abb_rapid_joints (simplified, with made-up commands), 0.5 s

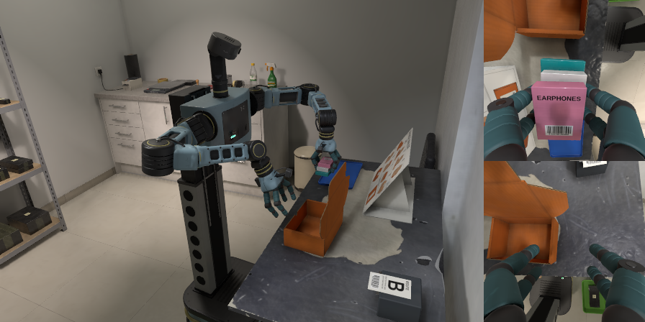R joints 118 76 -125 139 -111 62 -24, 421 -221 225, 41 14 -90, 6 -99 -13, 69, tips 18 -43 131, 19 43 131, -19 43 131, -19 -43 131. L joints 86 52 -92 113 -94 86 -117, 432 181 193, 0 1 -100, -100 -2 0, 50, tips 19 29 130, 19 -37 131, -19 -38 131, -19 28 131. Torso joints 723. Base. Camera 849 -1150 856, -49 77 -41, 86 50 -7
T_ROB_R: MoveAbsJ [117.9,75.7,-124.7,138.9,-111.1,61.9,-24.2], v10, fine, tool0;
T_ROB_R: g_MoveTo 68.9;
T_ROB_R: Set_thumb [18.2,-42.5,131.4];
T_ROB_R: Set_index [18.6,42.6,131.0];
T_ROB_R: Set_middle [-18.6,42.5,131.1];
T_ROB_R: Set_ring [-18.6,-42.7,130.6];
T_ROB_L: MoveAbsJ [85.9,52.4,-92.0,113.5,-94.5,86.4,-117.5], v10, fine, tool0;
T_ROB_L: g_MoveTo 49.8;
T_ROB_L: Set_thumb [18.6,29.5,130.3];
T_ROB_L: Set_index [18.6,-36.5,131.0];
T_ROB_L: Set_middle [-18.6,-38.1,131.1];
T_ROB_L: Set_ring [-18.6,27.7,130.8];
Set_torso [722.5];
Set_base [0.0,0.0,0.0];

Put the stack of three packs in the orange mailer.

T_ROB_R: MoveAbsJ [117.9,75.2,-124.5,139.1,-111.2,62.1,-23.5], v80, fine, tool0;
T_ROB_R: Set_thumb [18.2,-42.4,130.9];
T_ROB_R: Set_index [18.6,42.5,130.7];
T_ROB_R: Set_middle [-18.6,42.3,130.7];
T_ROB_R: Set_ring [-18.6,-42.3,130.0];
T_ROB_L: MoveAbsJ [85.9,53.0,-91.9,113.8,-94.5,86.3,-117.7], v80, fine, tool0;
T_ROB_L: g_MoveTo 34.9;
T_ROB_L: Set_thumb [18.5,22.8,128.8];
T_ROB_L: Set_index [18.6,-23.8,129.3];
T_ROB_L: Set_middle [-18.6,-25.5,129.3];
T_ROB_L: Set_ring [-18.6,15.0,127.3];
Set_base [7.1,-37.4,-0.5];
